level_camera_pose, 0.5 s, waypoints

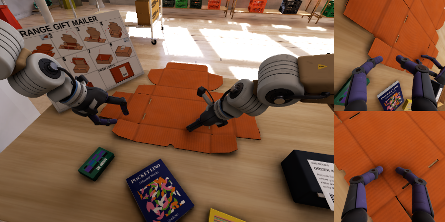R 97 426 377, -36 84 41, 76 0 65, 29, tips 0 -24 146, 0 22 146. L -149 363 351, 40 84 36, 81 -51 29, 30, tips 0 23 146, 0 -23 146. Base. Head 9 44. Camera 445, 0 69 72, 100 0 0
R524607344464584541576500565029t500500500i500500500 L463591338540584536581449529030t500500500i500500500 B500500500 E500500

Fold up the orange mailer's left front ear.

R525609344466585541577500564034i500504501 L455602347540584536581449529030 E497499
